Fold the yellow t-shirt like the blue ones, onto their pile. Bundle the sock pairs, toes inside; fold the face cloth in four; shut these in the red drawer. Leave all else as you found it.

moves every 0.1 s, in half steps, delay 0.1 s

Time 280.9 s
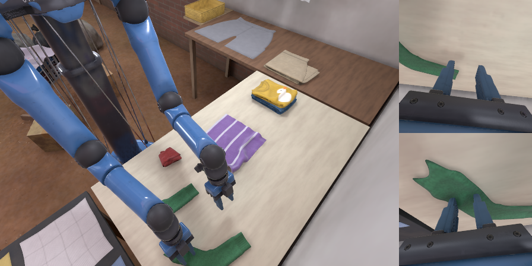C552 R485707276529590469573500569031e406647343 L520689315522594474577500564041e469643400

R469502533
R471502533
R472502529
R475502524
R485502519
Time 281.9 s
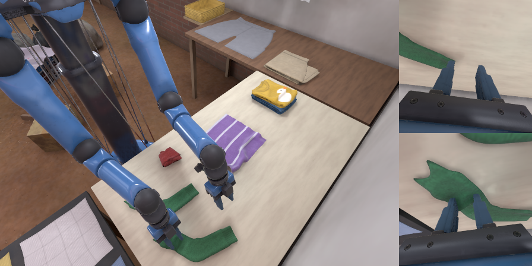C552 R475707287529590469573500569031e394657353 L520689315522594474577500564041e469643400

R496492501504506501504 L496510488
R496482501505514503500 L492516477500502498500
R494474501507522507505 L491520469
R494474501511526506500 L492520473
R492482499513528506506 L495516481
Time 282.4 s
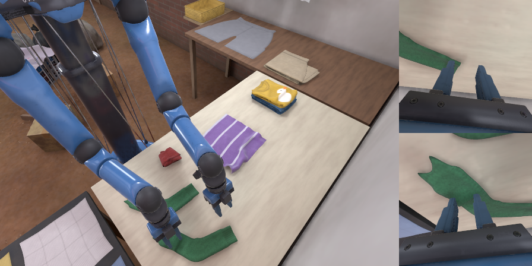C552 R474703287522593470581500559036e396655352 L519693310522594474577500563041e469640397

R492488499513530506500 L496514486
R490494504515530504500 L498510490
R491494505514530502500 L499510494
R489494506513530504500 L497510494
R489494506513530504500 L497508494
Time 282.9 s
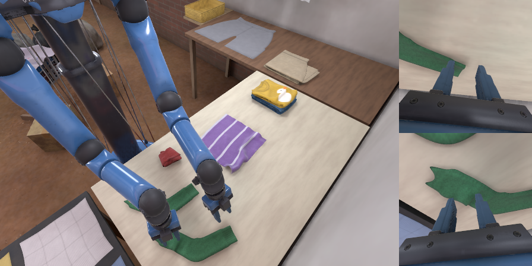C552 R471700288511597478594497533037e401652349 L518697307522594474577499563041e469637393

R489496506514528502503 L499506494
R489496506514528502500 L497506496
R489496508515530504500 L497504496
R487498508515530504500 L500504498
R487498508514530502500
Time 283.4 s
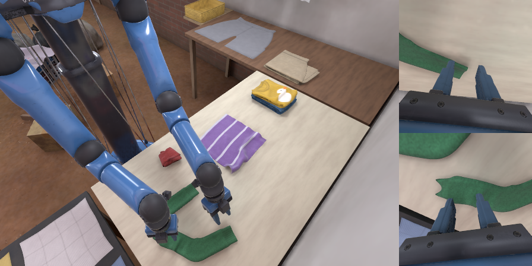C552 R468699290503600491600498501040e404648344 L518699305522594474577500563041e469635392

R487498508512526502500 L498502500
R489498510510522502500
R493500507506516501500
R494500503504510501500
hold
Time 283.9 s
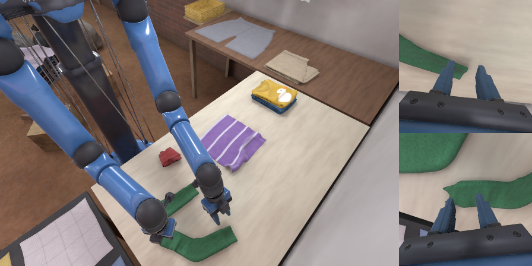C552 R465699291500600499598499482040e404647343 L518699305522594473577500563041e469635392

hold
hold
L501498496498502500500
L503498491496504499500
R500500500500502500500 L503498483495508495500
R500502500500504500500 L505500477493512495500
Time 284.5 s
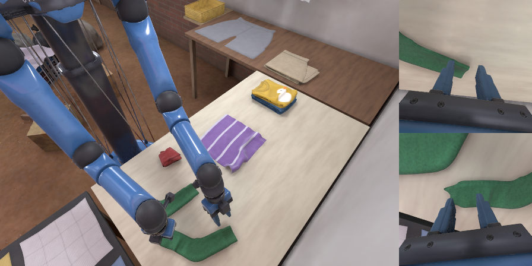C552 R465699291500600500598500481040e404647343 L518699303523593470580500561041e469635391

R502504500 L506500471489514494500
R502508500500504500500 L506500471487516492500
R500510500 L504502473487518494500
R500510500500504500500 L504502475487518494500
R500512500500504500500 L505502477487518492500
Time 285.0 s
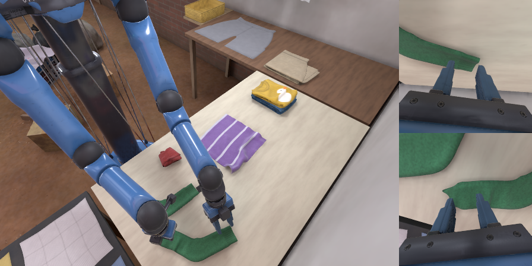C552 R466701291500600500598500478040e404647342 L519699296522588458587501549041e470634391

R500514500500504500500 L503506481489516492500
R500516500 L502510486489514494500
R500516500500502500500 L502512488491512495500
R500518500 L501520492495506497500
R500520500 L499524494
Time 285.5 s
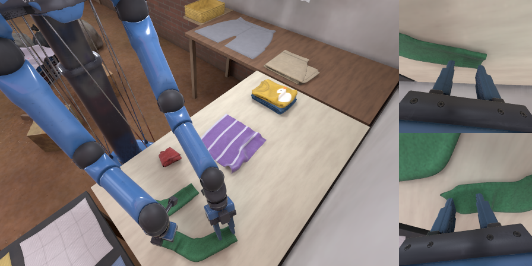C552 R466706291500600500597500475040e404647342 L520703291521582447593499536041e472632390

R500514500 L500522498
R500508500 L500514500
L500504500500500500497
L500502500500500500509
L500502500
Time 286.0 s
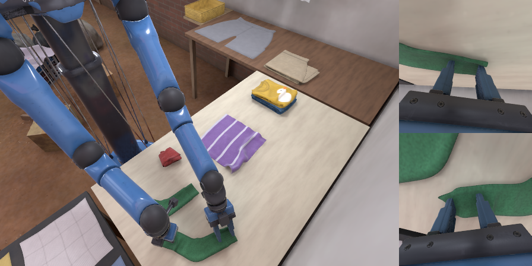C552 R466708291500600500597500475040e404647342 L520706291522582447593499536041e473628388

hold
hold
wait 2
R502504500500500500490 L498502498500500500490
R506504499500500500490 L493502497500500500490
R508504499500500500490 L491502497500500502490
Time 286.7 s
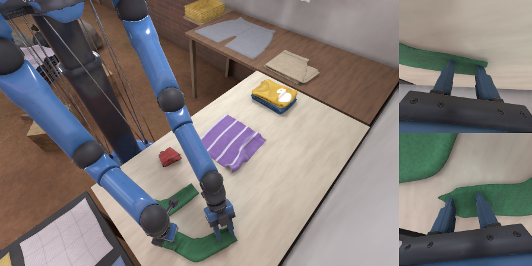C552 R466708291500600500597500475040e405647342 L520706291522582446593499536040e473628388

R508504499 L493502497500500502490
R508504499500500500490 L493502497500500500490
R508504499500500500490 L491502497500500500490
R508504499500500500490 L491502497500500500490
R508504499500500500490 L493502497500500500490
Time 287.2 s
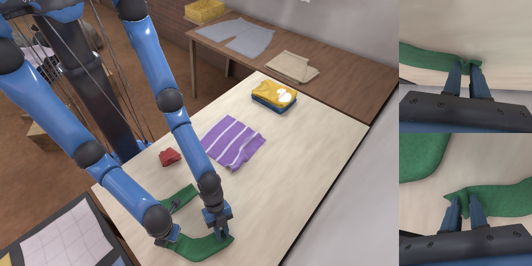C552 R468708290500600499597500475015e406645341 L518706290521582446593500537020e472629388

R508504499500500500493 L493502497502500500490
R506504499502500500495 L493502495502500500490
R504504499 L495502497500500500493
L498502498500500500495
hold
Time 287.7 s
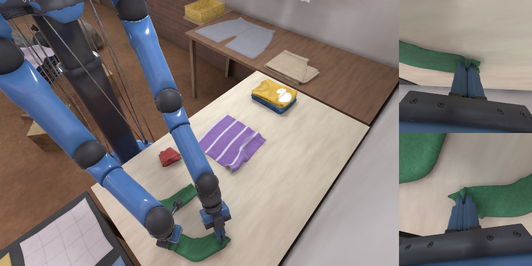C552 R470708290500600500597500474004e408643340 L516706289522582446593499537004e471629387

L500502500
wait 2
R500500502 L500498500e500498502
R500488502e500486502 L500486500e500486502
R500470500e500468502 L500468500e500470502
R500454500e500458500 L500452500e499464504
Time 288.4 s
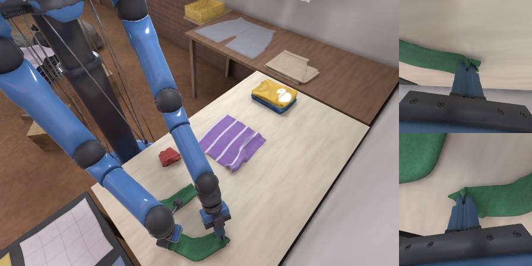C552 R470707290500600500597500475004e408642340 L516705289522582447593499537004e470628388

R498446502e500458502 L498444502e497468509
R498450502e500458502 L498450502e499464504
R500456500e500458500 L500456500e502458500
R500462500e502460500 L502460498e502460500
R500464500e500462500 L500462500e502462500
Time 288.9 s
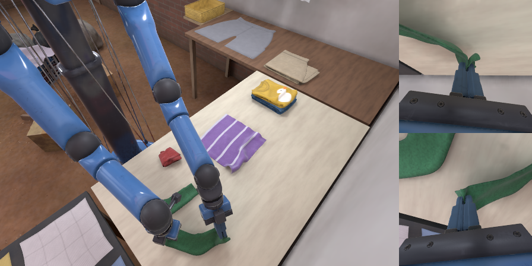C552 R470694290501600500597499475004e408631340 L516692289522582447593499537004e470618388

R500470500e500460500 L500470500e503454495
R500482500e502468500 L500482500e505456491
Re500486500 Le503480495
R500498500
L500500500
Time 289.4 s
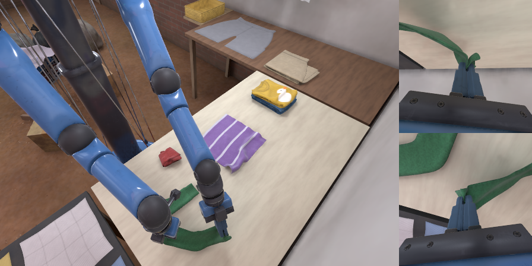C552 R470688290500600500597500475004e408622340 L516685289522582447593499537004e471608387

hold
hold
hold
R494498503 L494498503
R489500506 L489500508500498502500
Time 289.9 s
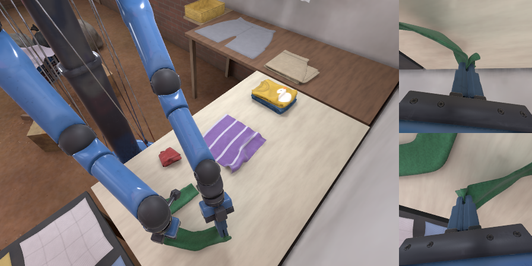C552 R470687290500600500597500475004e407623341 L516685289522582447593499537004e470610388

R478500512 L480500515502496502500
R468498517 L473498522504494501500
R463498520498502500500 L466500530505492503500
R459500523 L460500532505492503500
R457500525500502502500 L461500534507492503500
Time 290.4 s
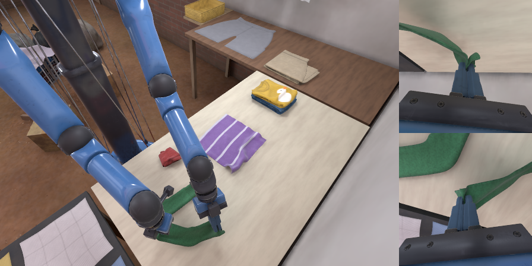C552 R463687294501600499597499474004e401629345 L510685294522584450591500541004e465619395

R459500525 L463500534507490503500
R462500526 L463502534505490503500
R462500528500502500500 L465502536505490503500
R464500530 L467500535507490503500
R464500530500502502500 L465500536507492503500
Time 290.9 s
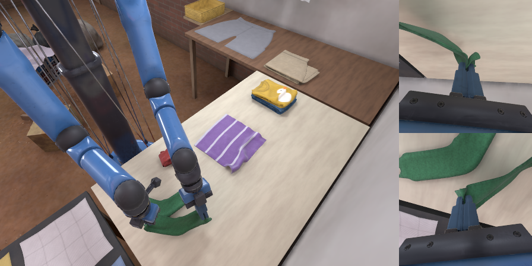C552 R452687301500600499596500473004e391637353 L500686304524587456587501549004e457629404

R464504532 L465504538505492503500
R465506534500502500500 L467508537505494503500
R467510533500504500500 L465512538504494501500
R467514533 L465514538502494502500
R466518531502502502500 L469518537503494504500
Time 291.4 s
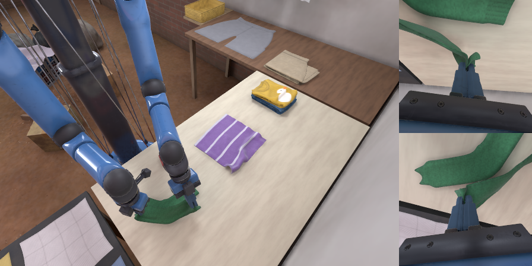C552 R443689310500600499595500470004e382642361 L490687314525589462584500555004e451635413

R470520531 L473520535503494504500
R476524530500502500500 L477524534502494502500
R483528531 L483528533502496500500
R491534532 L491534532
R496538529 L496540529
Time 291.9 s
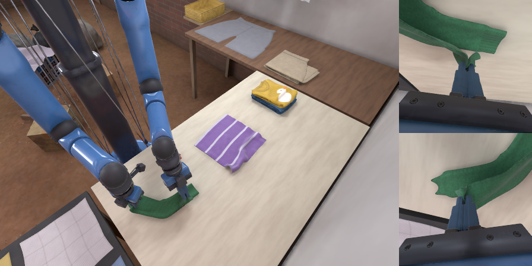C552 R435695319500600500595500469004e373645369 L483693324525590465581500559004e447640422

R497538521 L499538520
R498536512 L500536510
R499526504 L499526504
R500516500 L498516502
hold
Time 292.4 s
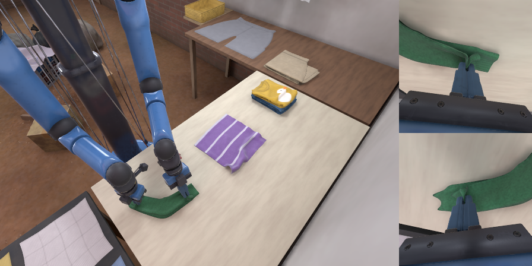C552 R434705324499600500595500469004e371645371 L482704329525590466581500559004e446641426

R500500500
hold
hold
R500504500 L500504500
R500508500 L500508500
R500508500 L500508500
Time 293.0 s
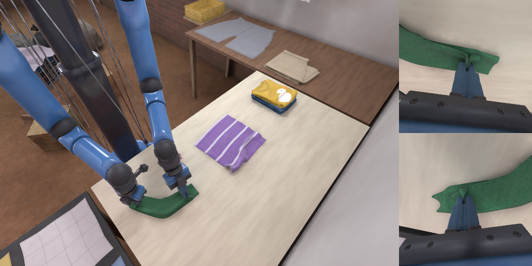C552 R434706323500600500595500469004e371645371 L482704329525590465581500559004e446641426

R498508500500500500510 L500508502500500500510
R494506503 L505504503
R490502504500500500520 L507502507500500500520
R488502504 L509500507
R488502504500500500525 L509500507500500500512
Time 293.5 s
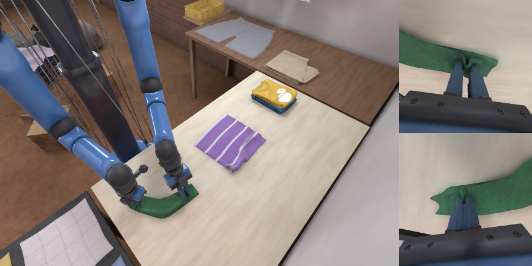C552 R434708324500600500595500469009e370645372 L483706330525590465581500559022e446641426

R488502504 L509500507
R488502504500500500508 L509500505500500500508
R488502504 L509500505
R490502504 L507500505
L505500503
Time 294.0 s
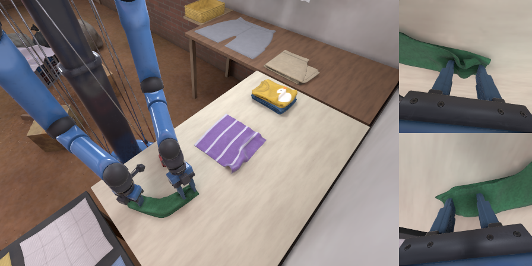C552 R431708325500600499595500469042e367646374 L486706332525590465581500559042e447642427

hold
hold
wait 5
R500502500500500502494 L500490500
R504502499500500502490 L500478502
R506502499500500500490 L501464506
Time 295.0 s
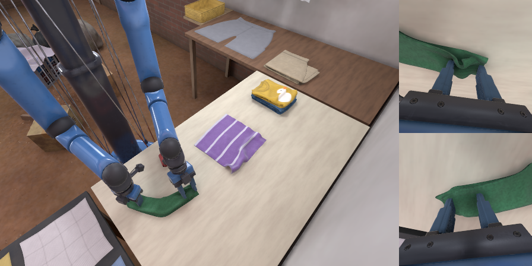C552 R430708325500600499595500469042e367646374 L486705332525590465581500559042e447642428

R506502499500500500490 L504454512502498502500
R506502499500500500490 L516456524507494505500
R506502499500500500490 L530462536509492509500
R506502499500500500490 L544468550512490510500
R508500499500500500490 L556474560511490508500
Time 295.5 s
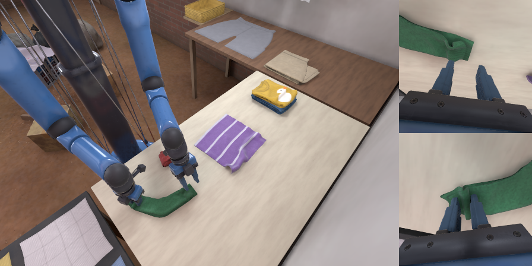C552 R432708324500600499595500468022e368646373 L490694337523593470578501562042e447642429

R508500499 L559478566511490508500
R508502499500500500494 L559482568511490508500
R508502497500500500494 L552486565509494509500
R506502497 L546488562509498509500
L542490564509500507500
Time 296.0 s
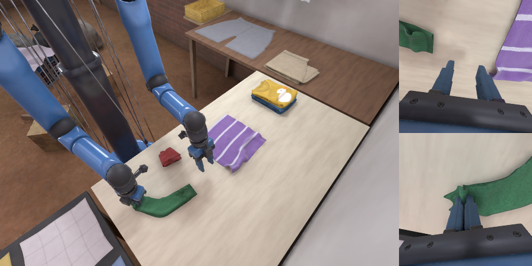C552 R434708324500600499595500468007e370645372 L506688357516597482573501569042e453643433

L539492567509500507500
L534494564507500505500
L529496554507500505500
L518498540
L512500522504500501500
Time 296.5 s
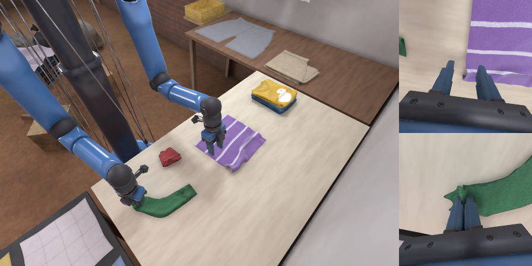C552 R434708324500600499595500468007e370645372 L515686373510599488573501568042e455643436

L505500509502500502500
hold
L500500500
hold
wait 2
R502498500500498502500
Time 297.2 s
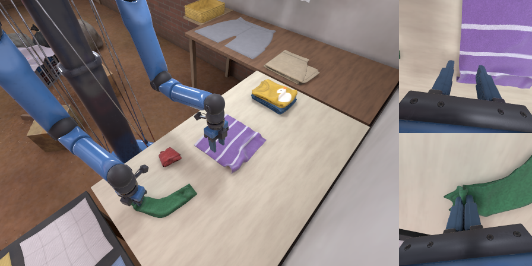C552 R434708324500600499595500468007e370645372 L517686376509599490573501568042e455643437

R502494500501498504500
R504488499502496510500
R506482499502492514500
R512478500502490516500
R516476500505490517500
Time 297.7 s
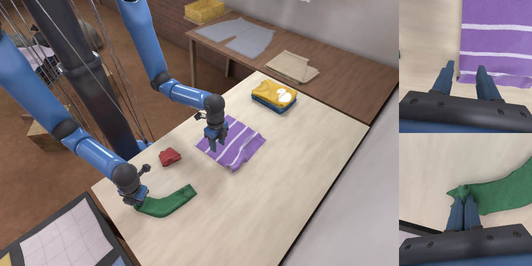C552 R435705324491600501596509473007e374645369 L517686376509599490573500568042e455643437

R520478497505490519500
R526480498503490520500
R528486498503490520500
R530492497503490520500
R528498496503490518500
